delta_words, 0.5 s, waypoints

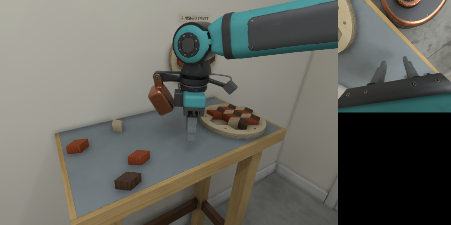R 62 272 449, 1 100 1, -4 1 -100, 45. Camera 342, 1 44 90, 100 -2 0

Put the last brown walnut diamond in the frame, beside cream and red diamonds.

R left 138 down 7 near 118 cw 4
